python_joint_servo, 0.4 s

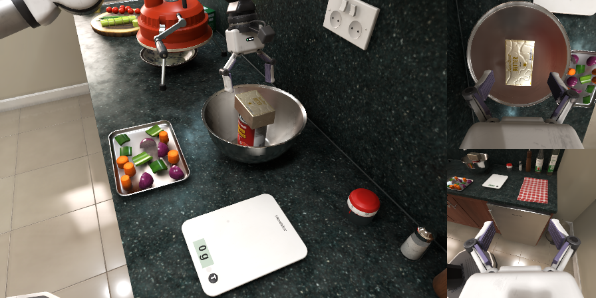R joints 157 49 116 48 -34 50, 546 -278 275, 48 80 -36, 86 -50 4, 96. L joints 121 49 33 -2 -78 91, 590 685 188, 25 -25 -94, -70 -71 0, 96. Torso joints 723. Camera 761 77 581, -27 67 -69, 93 36 0
right.servo_j([2.733, 0.862, 2.018, 0.830, -0.592, 0.872])
right.gripper.move(0.096)
left.servo_j([2.107, 0.847, 0.579, -0.032, -1.357, 1.594])
left.gripper.move(0.096)
torso.move(0.723)

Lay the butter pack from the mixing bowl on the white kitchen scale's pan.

right.servo_j([2.735, 0.864, 2.019, 0.827, -0.590, 0.873])
left.servo_j([1.976, 0.824, 0.531, 0.070, -1.319, 1.560])
